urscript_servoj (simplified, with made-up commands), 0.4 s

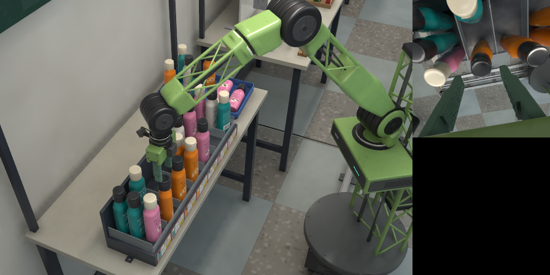R joints -15 39 82 0 59 47, 915 231 278, 0 0 -100, -53 -85 0, 58. Torso joints 610. Base. Camera 960 1293 1374, -13 -73 -67, -99 17 0
servoj([-0.2629, 0.6763, 1.4395, 0.0034, 1.0250, 0.8205])
rq_move(112)
set_torso([0.610])
set_base([0.000, 0.000, 0.0000])

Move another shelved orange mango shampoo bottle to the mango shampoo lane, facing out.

servoj([-0.2628, 0.6942, 1.4656, 0.0037, 0.9808, 0.8200])
set_base([0.000, 0.000, -0.0001])
